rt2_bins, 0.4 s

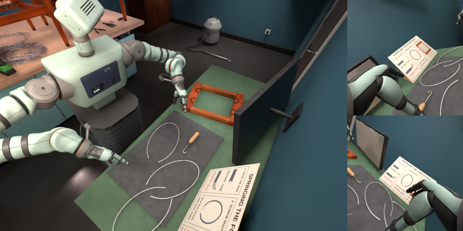R 430 -196 233, 17 32 -93, 93 25 26, 61, tips 13 -10 103, 13 89 104, 5 37 63. L 430 185 235, 17 -31 -94, -93 25 -26, 61, tips 13 10 103, 13 -89 104, 5 -37 63. Base. Camera 780 -277 834, -42 50 -76, 76 65 1

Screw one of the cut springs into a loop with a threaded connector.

0 127 132 129 127 128 128 63 128 128 128 128 128 128 128 128 128 127 132 128 127 128 128 63 128 128 128 128 128 128 128 128 128 135 104 132
